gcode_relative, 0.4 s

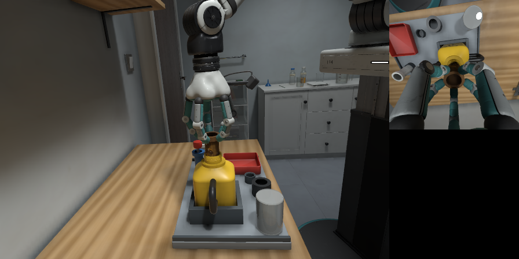R 670 167 234, 0 0 -100, 98 20 0, 38, tips 0 -27 146, 25 -8 145, 16 22 146, -16 22 146, -26 -8 145. Camera 803 677 415, -17 -94 -30, -97 21 -9

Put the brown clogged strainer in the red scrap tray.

G91 G1 X0.5 Y-0.1 Z15.8 A0.0 B0.0 C0.0 S23.6
